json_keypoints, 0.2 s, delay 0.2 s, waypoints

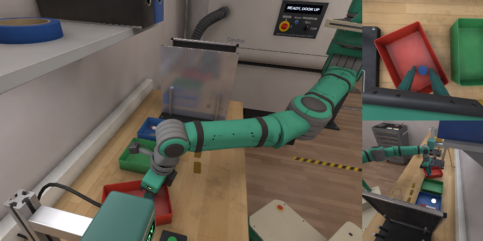R 111 836 24, 21 15 -97, 60 -80 0, 46. Camera -270 986 588, 70 -46 -55, -53 -85 4
{"arm": {"points": [86.6, 817.3, 139.6, 91.8, 862.0, 23.5, 131.1, 809.3, 23.6]}}

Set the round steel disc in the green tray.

{"arm": {"points": [86.3, 816.5, 147.0, 91.7, 861.2, 31.0, 130.5, 808.1, 31.0]}}
